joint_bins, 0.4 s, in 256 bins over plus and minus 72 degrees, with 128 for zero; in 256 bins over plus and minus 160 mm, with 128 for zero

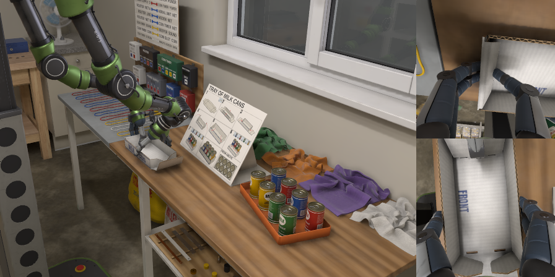R joints -9 17 49 32 -100 0, 468 -35 838, 9 47 -88, 99 -11 4, 126, tips 0 -82 140, 12 62 149, -12 64 149. L joints -7 9 62 40 -74 80, 478 106 822, 0 4 -100, -10 -99 -4, 16, tips 0 20 144, 12 -13 146, -12 -13 146. Torso joints 816. Base. Camera -440 -1438 1638, 59 69 -41, 76 -65 1

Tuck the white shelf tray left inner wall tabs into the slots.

128 128 127 128 128 128 227 128 128 128 128 128 128 128 128 128 121 129 127 115 133 138 0 128 129 130 128 130 127 128 130 127 128 128 128 128
